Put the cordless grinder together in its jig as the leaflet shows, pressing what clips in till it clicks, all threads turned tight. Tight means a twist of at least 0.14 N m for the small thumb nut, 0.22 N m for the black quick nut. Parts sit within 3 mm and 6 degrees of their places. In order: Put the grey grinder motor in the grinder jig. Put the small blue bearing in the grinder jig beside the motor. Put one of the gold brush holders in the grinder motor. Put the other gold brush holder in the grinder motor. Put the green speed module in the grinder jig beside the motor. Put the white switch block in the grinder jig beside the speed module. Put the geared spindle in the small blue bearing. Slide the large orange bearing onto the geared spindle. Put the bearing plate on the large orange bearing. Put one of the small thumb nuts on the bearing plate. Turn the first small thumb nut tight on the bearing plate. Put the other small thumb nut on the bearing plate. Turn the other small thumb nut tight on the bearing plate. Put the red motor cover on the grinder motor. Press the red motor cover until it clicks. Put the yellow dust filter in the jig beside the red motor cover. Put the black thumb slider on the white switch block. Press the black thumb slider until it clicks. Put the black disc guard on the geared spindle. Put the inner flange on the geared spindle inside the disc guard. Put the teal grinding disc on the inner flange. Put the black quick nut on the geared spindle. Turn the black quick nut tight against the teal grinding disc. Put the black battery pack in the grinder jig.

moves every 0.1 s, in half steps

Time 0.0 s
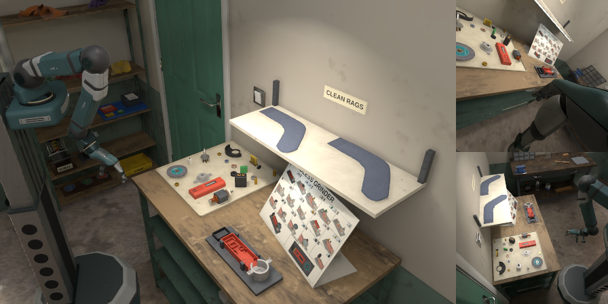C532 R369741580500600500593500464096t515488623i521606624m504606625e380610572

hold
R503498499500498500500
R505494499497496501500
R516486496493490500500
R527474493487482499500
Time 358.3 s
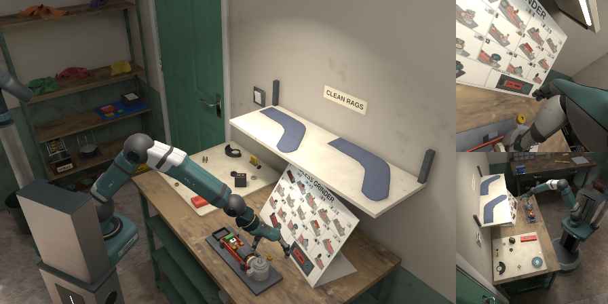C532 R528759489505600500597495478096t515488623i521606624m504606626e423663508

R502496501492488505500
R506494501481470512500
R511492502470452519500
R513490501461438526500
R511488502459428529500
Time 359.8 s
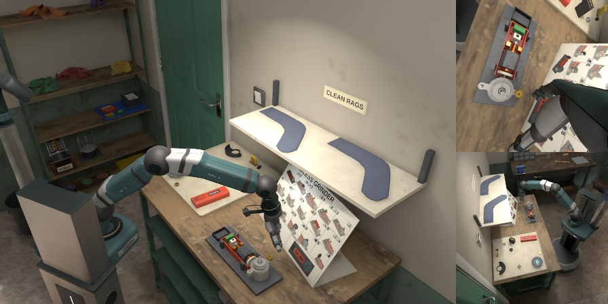C532 R535750486529573438499565576096t515488623i521606624m504606626e437676510

R506486490487410522500
R508486486491412523500
R508488486494414522500
R508494486496420521500
R506512490500440516500
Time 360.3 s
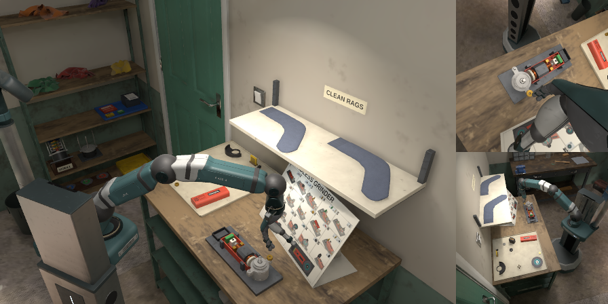C532 R537748484553578465437563545096t515488623i521606624m504606626e443684507

R504528493501464510500
R502530497501484503500
R500520500
hold
R500502500500500500500
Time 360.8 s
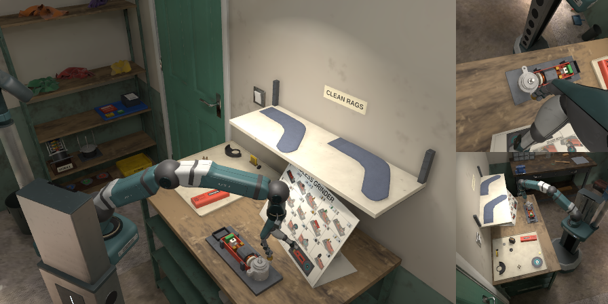C532 R538753483554580474428560534096t515488623i521606624m504606626e445687506

R500500500
hold
hold
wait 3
R500508500
R502516501
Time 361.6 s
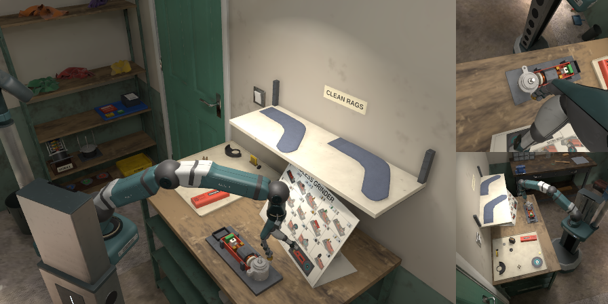C532 R538754483554580474428560534096t515488623i521606624m504606626e445687506

R501518503
R498512499500508500500
R493512489500546500500
R485510479500590500500
R475510476498616499500m500504500
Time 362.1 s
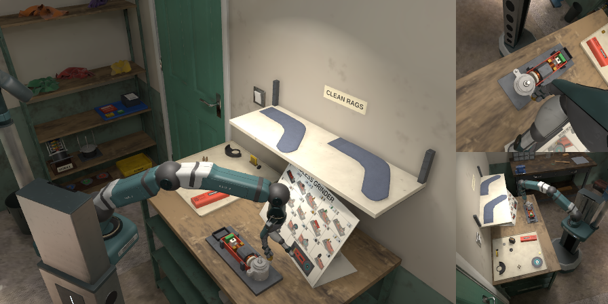C532 R535755481539580455447560560096t515488623i521605624m504603626e445688506

R470510480498622499500
R466510486498622499500m500506499
R465510493498620499500
R464510502500620500500i501502499m500507499
R464510509500620500500m501507500
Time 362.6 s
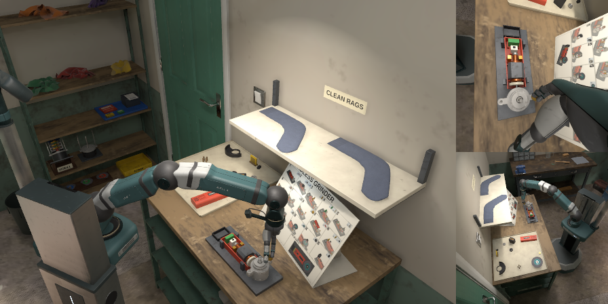C532 R524755479481580443526560576096t515488623i521605624m503604625e444687504

R469510516500620500500
R470510522501620503500m501507500
R476510528501618503500
R483510532501618503500m501507499
R489510533501616503500i499500501m501508500
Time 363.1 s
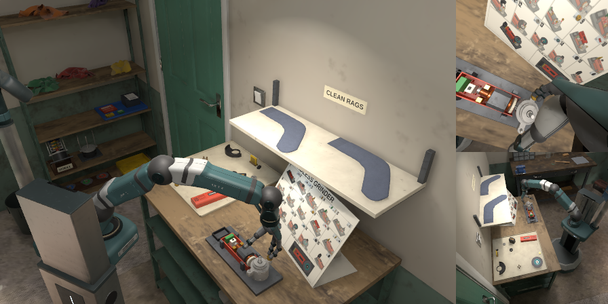C532 R517755487442581487579559516096t515488623i522607623m503605625e440681504

R497510536502616504500
R504510535502616504500m502508500
R510512534502616504500
R516512531501616505500m502508499
R523512528501614505500
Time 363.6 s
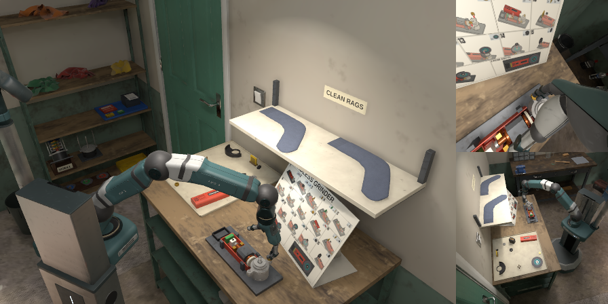C532 R521755497460581543556559442096t515488623i521606624m504606626e438678506

R529512522502614504500
R532514517501614503500
R534514509501616503500
R536514503501616503500m502508498
R535514496501614503500
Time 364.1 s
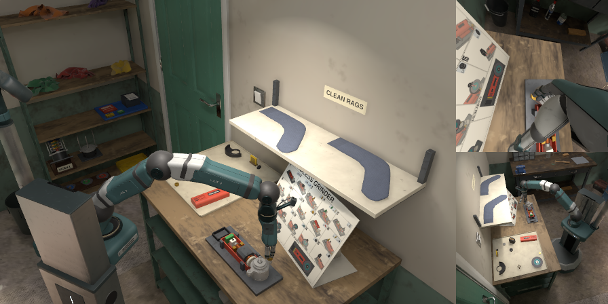C532 R531755499515580558482560422096t515488623i521606624m505606625e439679507

R534514490501616503500
R530514481499618502500
R527512474500618500500m500508499
R520512470498618499500
R516512470498610499500
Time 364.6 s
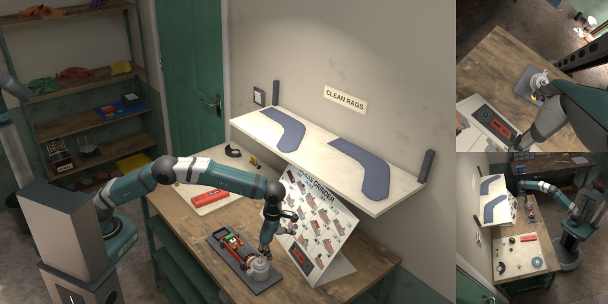C532 R538755492556580519423559475096t515488623i521606624m505607625e443684507

R511512478499572497500
R506512490499530497500m499507500
hold
hold
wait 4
R506502501
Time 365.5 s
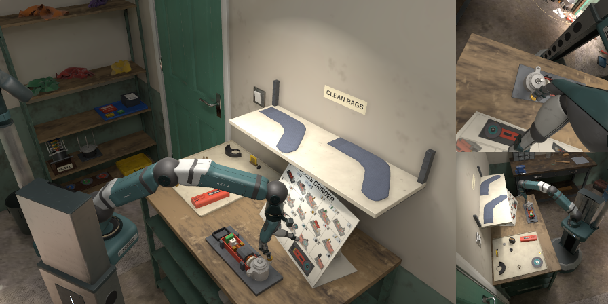C532 R539755489559581506420559492096t515488623i521606624m504606625e444686507

R505494503499494497500
R501492514499456497500
R493494526499412497500m500505499
R486496531501388498500m500502500
R482500529501382498500m500495500
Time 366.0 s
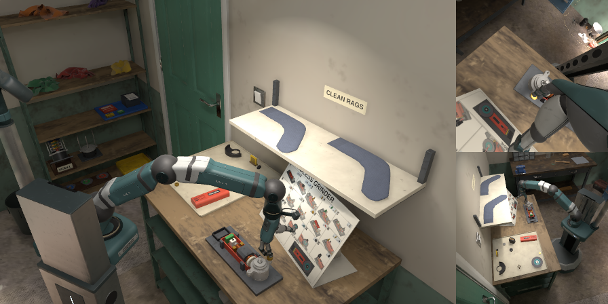C532 R538754495549580534434560455096t515488623i521606624m504613625e442682508

R477500523501384498500m500493500
R470500519500384500500m500494500
R467498513500384500500
R465500507500386500500
R465500500500386500500
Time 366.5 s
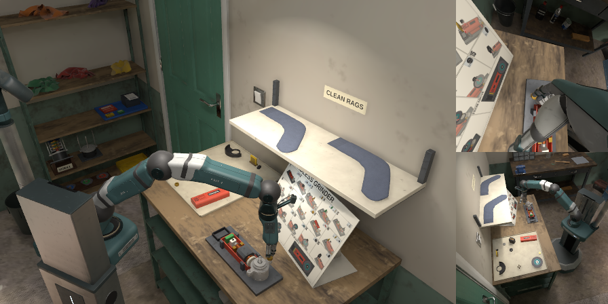C532 R528753500497580560504560420096t515488623i521606624m504606625e439678507

R465500493500386500500
R470500484500386500500
R471500478500386500500
R476500474500386500500
R480500471500386500500
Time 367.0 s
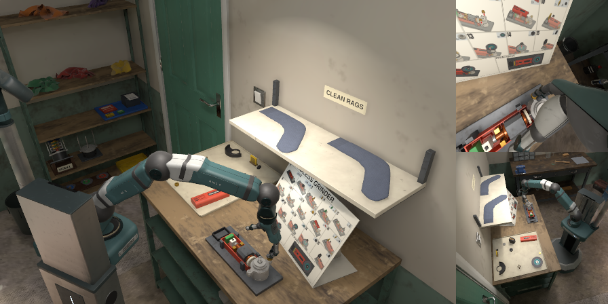C532 R519754496451580535565560454096t515488623i521606624m504606625e438678506

R489500468500386500500
R496500465500386500500
R503500464500384500500
R509500466499384502500
R516500470499384502500
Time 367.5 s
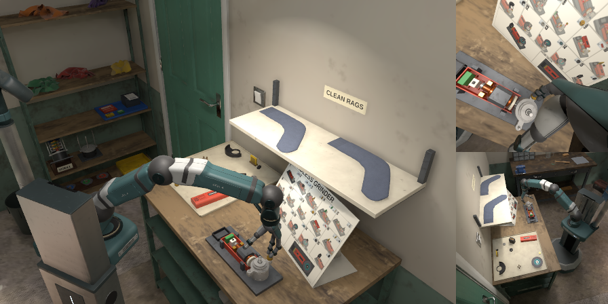C532 R518753484447580472571560538096t515488623i521606624m504606625e441682504

R522502471500382500500
R528500477500382500500
R531500484500382500500
R536500491500380500500
R536500498500380500500
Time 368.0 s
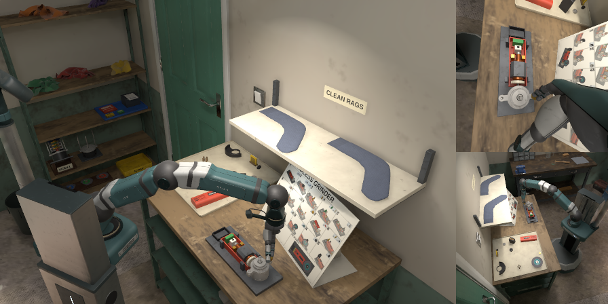C532 R527754478498580440503560580096t515488623i521606624m504606625e444687504

R535500507500380500500
R534500514500380500500
R530500520500380500500
R526500523500388500500
R516506517500428500500
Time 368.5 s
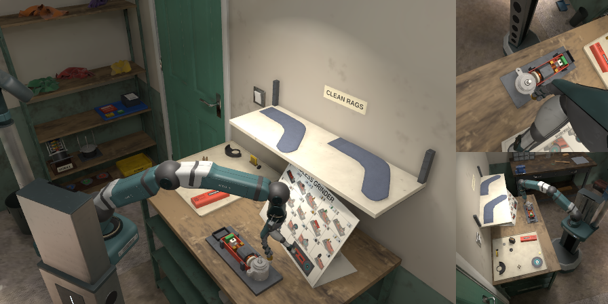C532 R537754482550580467433560543096t515488623i521606624m504606625e445687506

R505512508500470500500
R500514500
R498512499500508500500
R493510489500548500500
R483510478500590500500m500503501
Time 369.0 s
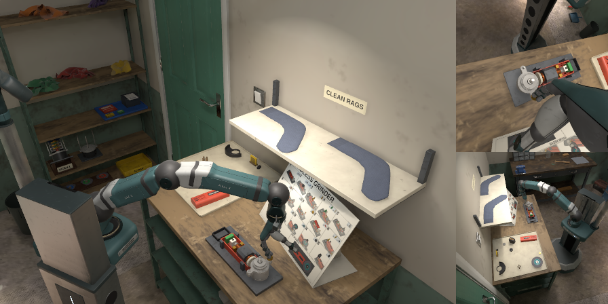C532 R537755483551580468432560542096t515488623i521605624m504604625e445688506

R475510476498616499500
R470510480498622499500
R466510486498622499500i501502499m501505500
R465510493498622499500m501506500
R465510500500622500500i501502499m502507500
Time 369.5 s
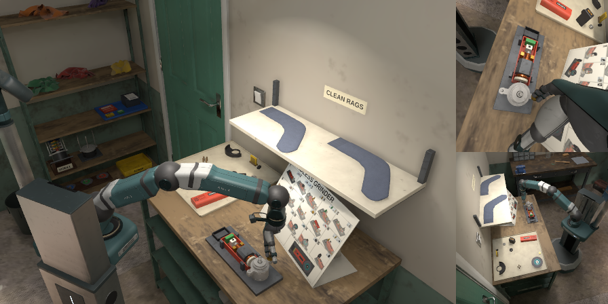C532 R528755478505580440492560580096t515488623i521605624m503603626e445687504

R465510507500622500500
R467510515500622500500m502507500
R470510522501620503500m501508499
R476510528501620503500i500500501
R483510532501618503500m501508499
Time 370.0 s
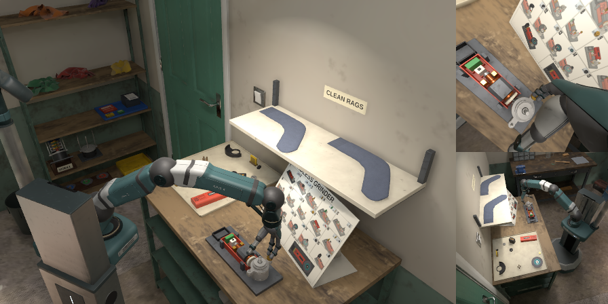C532 R519755484449580470570559539096t515488623i522607623m504605626e441683504

R489510533501618503500
R497510536502618504500m501508499
R504510535502616504500m501508499
R511510535502616504500m501509499
R518510532502616504500
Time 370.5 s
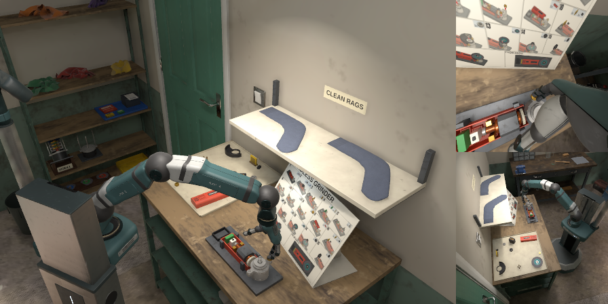C532 R519755494448581528571559462096t515488623i522606624m504605625e438678505

R523512528502616504500
R529512522502616504500
R533512515501616503500m502509499
R535512507501616503500
R536512503501616503500m502509499
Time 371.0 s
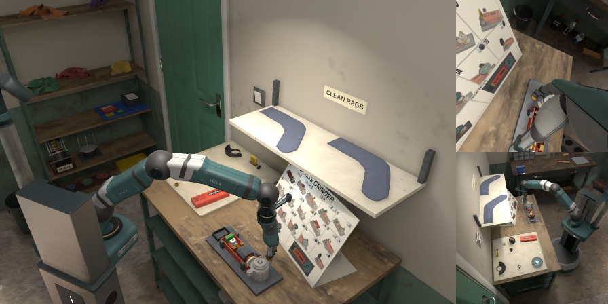C532 R528755500496580560506560420096t515488623i522606624m504606625e439678507

R535512496501616503500
R535514489501616503500m501509499
R531514479500618500500
R527514474500618500500
R520514470498620499500
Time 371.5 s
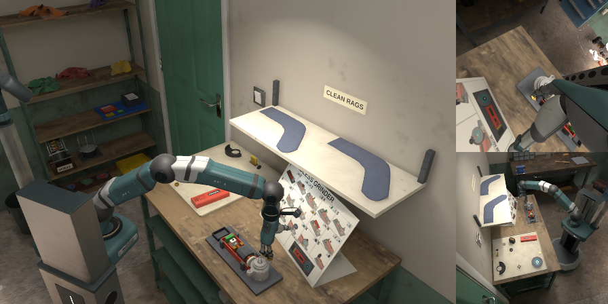C532 R536755496544580540440560447096t515488623i522606624m504606625e442683507

R516512470498614499500m501510498
R511512478499574497500
R506512490499530497500
hold
R504512498499502497500m500509499
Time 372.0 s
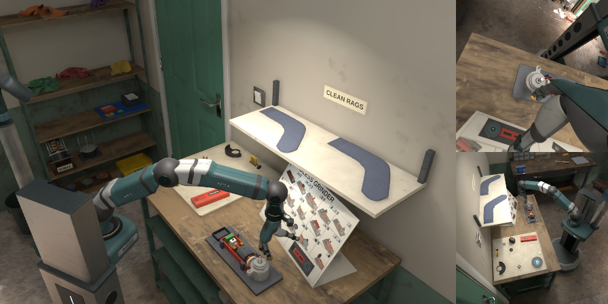C532 R539755490559581506420559492096t515488623i522606624m504606625e444686507

hold
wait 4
R504502498
R504494500499494497500
R500494512499456497500
R493496526501412498500
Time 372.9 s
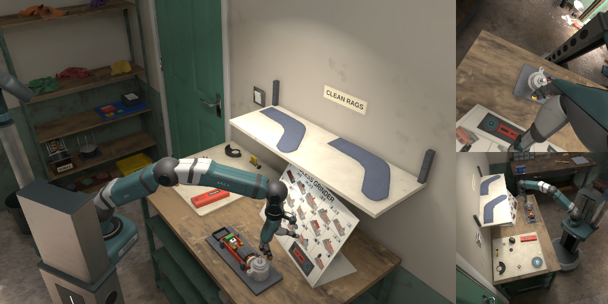C532 R539754492557580518423560477096t515488623i522606624m504612625e444685507

R486498531501388498500m500503499
R481498531501384498500m500501499
R474500524501384498500m500498500
R470500519501384498500m500496500
R468500511500384500500m500494501
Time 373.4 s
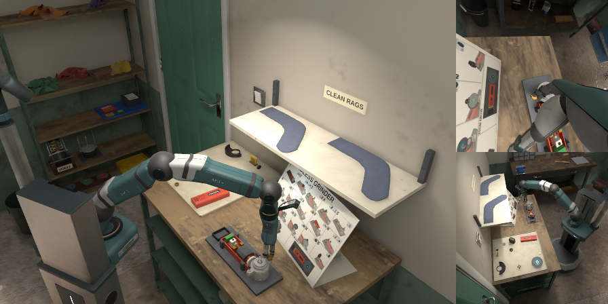C532 R532754500515580558480560423096t515488623i522606624m504611624e440680508

R466498505500386500500m500495501
R465500500500386500500
R465500493500386500500
R469500486500386500500m500499500
R473500479500386500500
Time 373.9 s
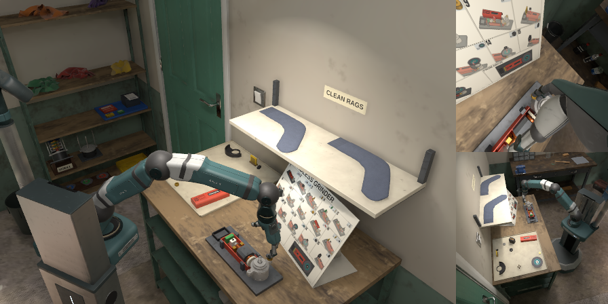C532 R521754498459580544554560441096t515488623i522606624m504607625e438678506

R476500474500386500500
R481500470500386500500
R489500468500386500500
R495500466500384500500
R503500464500384500500
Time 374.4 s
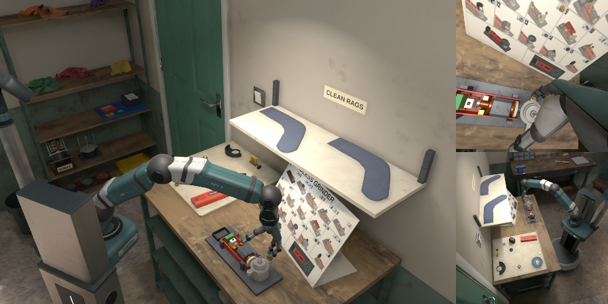C532 R517754488441580489579560515096t515488623i522606624m504606625e440680505

R507500465500384500500
R517500468501384503500
R522500471501382503500
R528500477500382500500
R531500484501380498500
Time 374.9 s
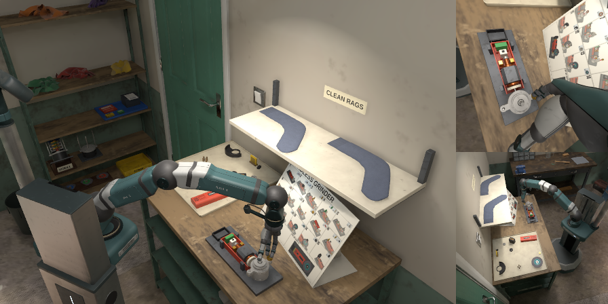C532 R524754478479580444528560575096t515488623i522606624m504606625e443686504

R535500493500382500500
R536502498500382500500
R536500506500380500500
R534500514500380500500
R531500521500378500500
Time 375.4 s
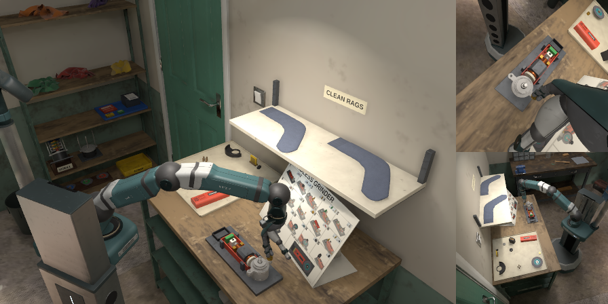C532 R535754480538580454449560561096t515488623i522606624m504606625e445688505

R526502523500386500500
R514506516500426500500
R505512508
R502514501
R498512499500508500500
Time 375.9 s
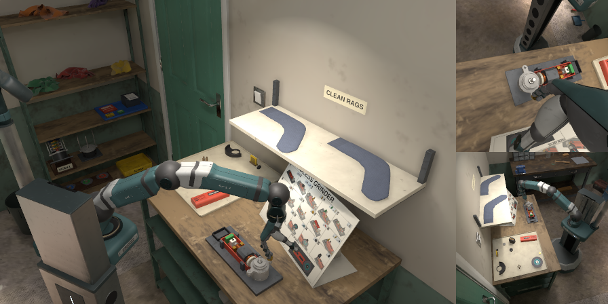C532 R538755483554580474427560534096t515488623i522606624m504605625e445688506

R493512489500548500500
R483510478498590499500
R475510476498616499500i499501500m499503501
R470510480498622499500m500504500
R468510487498622499500i500502499m500505500
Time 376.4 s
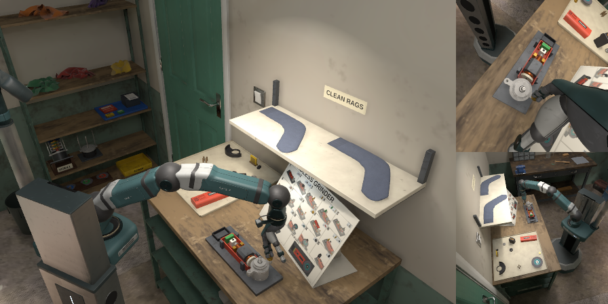C532 R531755479518580443475560576096t515488623i521605625m504603625e446689505

R466510494498622499500i500502499m500506500
R465510500498624499500
R465510507498622499500i500503499m500507500
R468510514500620500500m500507500
R471510520500620500500m500508500
